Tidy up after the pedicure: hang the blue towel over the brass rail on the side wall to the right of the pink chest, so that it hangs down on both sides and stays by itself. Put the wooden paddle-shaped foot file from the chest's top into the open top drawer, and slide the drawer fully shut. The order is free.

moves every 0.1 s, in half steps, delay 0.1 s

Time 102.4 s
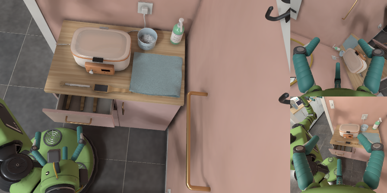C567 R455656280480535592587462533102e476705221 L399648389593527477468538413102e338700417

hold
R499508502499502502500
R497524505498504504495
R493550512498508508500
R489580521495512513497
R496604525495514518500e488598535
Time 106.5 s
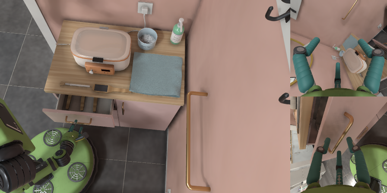C567 R426812328508557582584541464050e371756240 L399648389593528478468538413102e338700417

hold
hold
R502502501
R502504505
R502510510
R502518517
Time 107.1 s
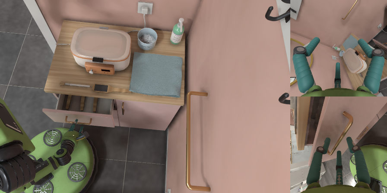C567 R427813329508557582584541463050e371756241 L399648389593527478468538413102e338700417

R504524522e520514509
R506522523e526516503
R504518518e525514495
hold
hold
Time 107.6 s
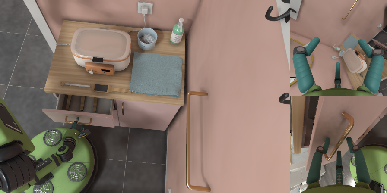C567 R427817333508557582584541463050e375759241 L399648389593528478468538413102e338701417

R500502500
R500502500500500500460
R500500500500500500460
R500500500500500500460
hold
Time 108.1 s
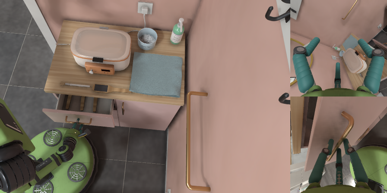C567 R427817333508557582584541463017e376759241 L399648389593527478468538413102e338700417

hold
hold
hold
R499502493
R499502481
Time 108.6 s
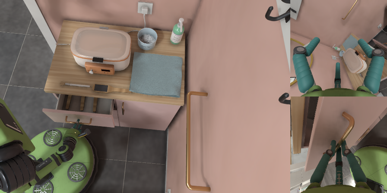C567 R427817333508557582584541463016e376759241 L399648389593527478468538413102e338700417

R496502457
R494502431
R492502405
R490502388
R488502378
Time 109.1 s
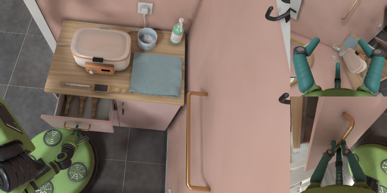C567 R426817319508557582584541464016e376754229 L399648390593527477468538413102e338701417

R487502375e504442407
R488502378e503440418
R489502385e500442432
R491502407
R494502431
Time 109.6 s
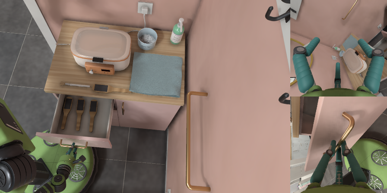C567 R424817296508557582584541464016e376743213 L399648390593527477468538413102e338701417

R497502460
hold
hold
hold
hold
R500502496497500501510
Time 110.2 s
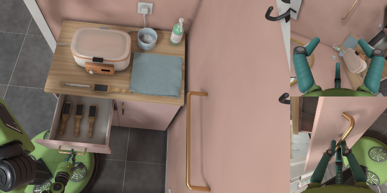C567 R423817291508557582584541464016e376741211 L399648390593527477468538413102e338701417

hold
Re514496487
Re534492471
Re555488457
R500500500502500501492e569486451
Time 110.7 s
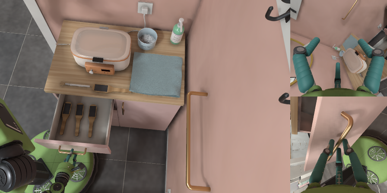C567 R423817290508558581584541463026e378740209 L399648389593527478468538413102e338700417

R500500500e575486454
Re576486459
Re573488466
R499502497498500499531e564488473
R499500497e543490482
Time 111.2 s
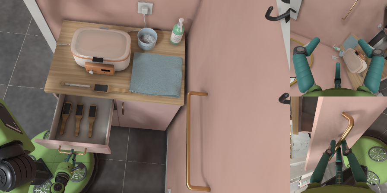C567 R423817291508557582583541463019e396737199 L399648390594527478468538413102e338701417

R498496495e522490489
R499484488
R500474479
R509460471502506501500
R525450470504512500500
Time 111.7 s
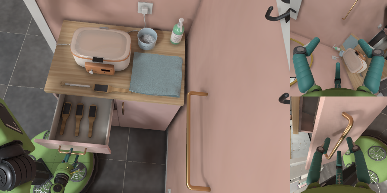C567 R423815289508558581584541463050e398734196 L399648390594527478468538413102e338701417

R548444478508524498500
R569444489509532496500e434486512
R584444495511540497500e424502527
R593444500511544497500
R596448504511546497500
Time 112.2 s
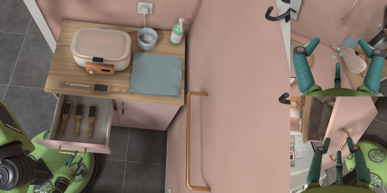C567 R433804285522553582577542452050e388728196 L399648389593527478468538413102e338701417

R596452511511546497500
R587462519509540496500
R576468527507534495500
R566476529505530496500
R571480533504532497500
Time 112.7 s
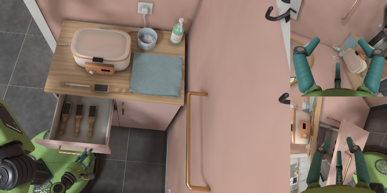C567 R452795287547547575561544434050e398729193 L398648389594527478468538413102e338700417

R581482543501536498500
R593480555501542498500
R598480562500544500500
R592480570499546502500
R575478581498542508500
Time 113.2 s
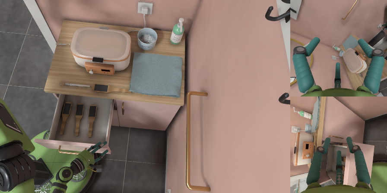C567 R470791297567544560542545421050e416740199 L399648389593528478468538413102e338700417

R551476595495540513503
R527474610493536521500
R509472623492534528500
R499470629491532529500
R495470631493532530500
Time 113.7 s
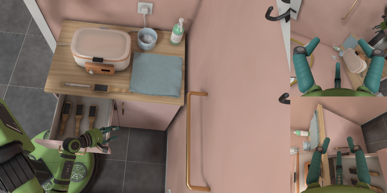C567 R481785320576555535509544411053e422766237 L399648389593528478468538413102e338700417

R496470630493532530500
R496470630492532532503
R496470630492532532500
R494472608493526526500
R495482568496516516500e526468596
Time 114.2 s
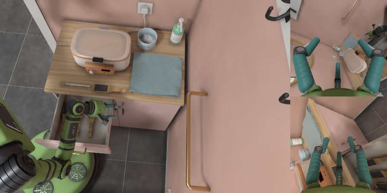C567 R480779347567573514479538410056e424766281 L399648389594528478468538413102e338700417

Re538482531
R499494522499506506500e541482524
R500488555497514514500e532460572
R500488589496522520503e526434612
R502496603494526524500e529418620
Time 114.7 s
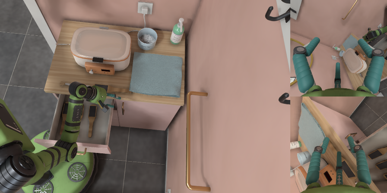C567 R480777357562578507467533411056e430759295 L399648389593528478468538413102e338700417

R504514590496524520500e534420598
R510532566498520517500e535434566
R512542545501514512500e527454542
R513540527502510508500
R508530518
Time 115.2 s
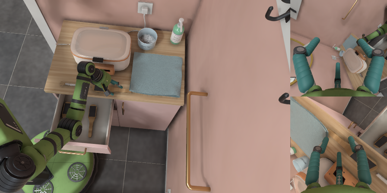C567 R481780373552585496451525417059e436747309 L399648389594527478468538413102e338701417

R504516509503502504500
hold
hold
hold
R500502500
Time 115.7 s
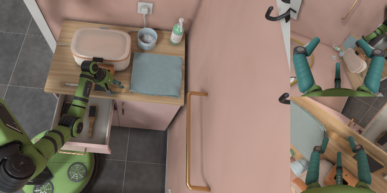C567 R482784375550587495448525418059e437745310 L399648389593527478468538413102e338700417

hold
R499504502
R499508502
R499512502
R499512502
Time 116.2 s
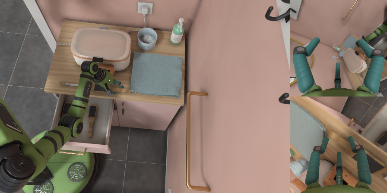C567 R482785375550587496448525418059e437745310 L399648389593527478468538413102e338700417

R499514502
R499512502
R500514500
R500512500
R500514500
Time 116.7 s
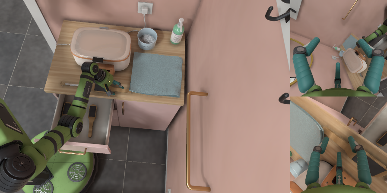C567 R482788375550587495448525418059e436746310 L399648389593527478468538413102e338700417

R500514500
R500514500
R500512500
R500500500
hold
